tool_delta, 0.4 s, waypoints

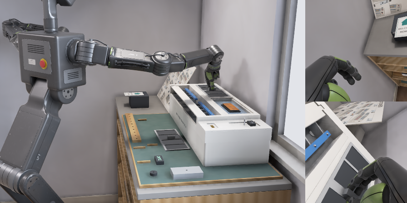R 309 440 1923, 20 98 7, -14 -4 99, 6, tips 16 34 125, 24 55 126, 6 56 126, -10 43 56, -22 42 51. L -426 390 2224, 0 100 1, -61 1 -79, 47, tips 15 -16 125, 24 -78 126, 6 -78 126, -10 -40 66, -21 -39 59. Base. Camera 639, 0 26 97, 100 -1 0

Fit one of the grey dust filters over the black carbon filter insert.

R500500502500500500494t500506498i499496499m500497499r500499500l500500500 L500500500500500500499t500500500i500499500m500499500r500500500l500500500 B500500500
